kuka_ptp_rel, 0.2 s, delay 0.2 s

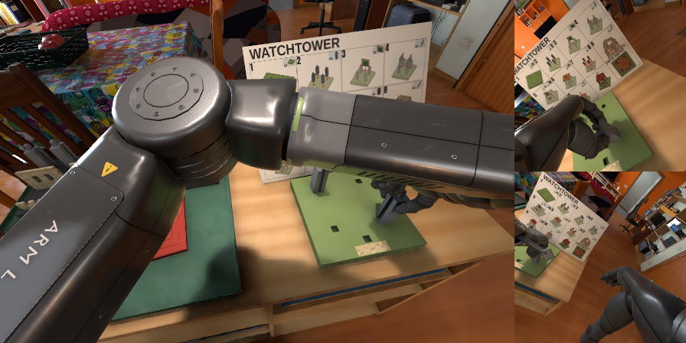R joints 147 81 -74 100 -79 104 -169, 429 -432 306, 0 0 -100, 98 22 0, 96, tips 15 -12 123, 21 106 124, 4 106 125, -13 107 122, -28 104 102. L joints 124 -15 -91 82 70 -101 112, 501 -171 92, 2 -1 -100, -95 -31 -1, 19, tips 15 -29 124, 23 -63 125, 6 -63 125, -10 -38 58, -22 -42 51. Torso joints 88. Base. Camera 250 13 421, 65 16 -74, 17 -98 -6

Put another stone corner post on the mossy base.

L: PTP_REL {A1 -0.13, A2 -0.03, A3 -0.09, A4 -0.07, A5 -0.11, A6 0.08, A7 0.00}
L: GRIP(4.2)
L: SET_thumb({thumb_x -0.2, thumb_y 2.9, thumb_z 1.4})
L: SET_index({index_x -0.4, index_y -2.0, index_z 0.3})
L: SET_middle({middle_x 0.6, middle_y -1.4, middle_z 1.3})
